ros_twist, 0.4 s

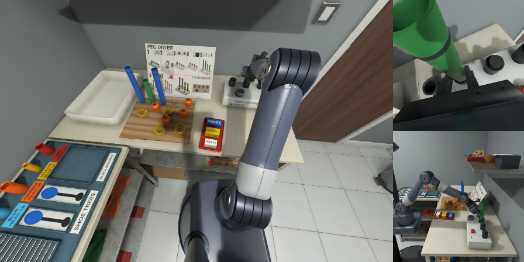R 744 -166 144, 68 -17 -71, -24 -97 0, 31. Base. Head 0 56. Camera 13 153 643, 56 0 -83, 0 -100 0

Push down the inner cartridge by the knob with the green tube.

twist: {linear: {x: -0.008, y: -0.046, z: 0.081}, angular: {x: 0.00, y: -0.01, z: -0.02}}
gripper: {position: 0.000}
cmd_vel: {linear: {x: 0.000, y: 0.000}, angular: {z: 0.000}}
head: {pan: 0.00, tilt: 0.00}
